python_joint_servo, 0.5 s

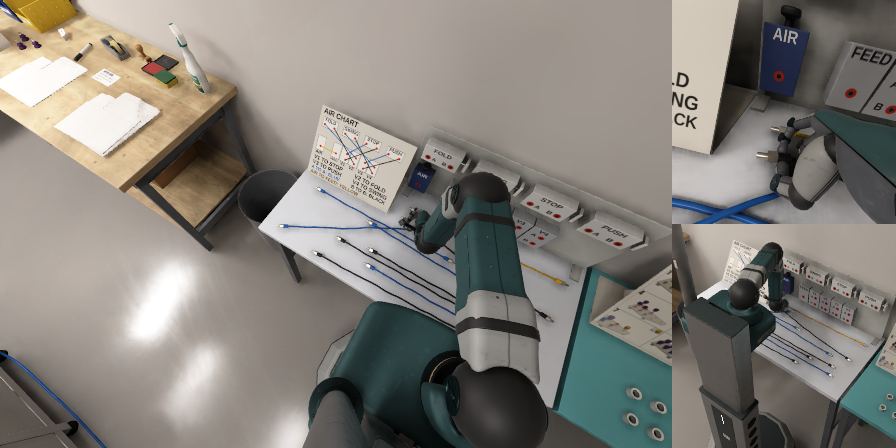R joints -19 87 90 -43 43, 570 215 849, 11 47 -88, 97 -23 0, 1, tips 16 34 106, 25 56 107, 6 44 63. Torso joints 915. Base. Camera -6 205 1846, 38 22 -90, 50 -86 0
arm.servo_j([-0.337, 1.525, 1.564, -0.742, 0.745])
arm.gripper.move(0.001)
arm.move_thumb(0.016, 0.034, 0.106)
arm.move_index(0.025, 0.056, 0.107)
arm.move_middle(0.006, 0.044, 0.063)
torso.move(0.915)
base.move(0.000, 0.000, 0.000)

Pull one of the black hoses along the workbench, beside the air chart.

arm.servo_j([-0.429, 1.383, 1.715, -0.769, 0.772])
arm.gripper.move(0.000)
arm.move_thumb(0.018, 0.042, 0.103)
arm.move_index(0.020, 0.051, 0.105)
arm.move_middle(0.006, 0.046, 0.063)
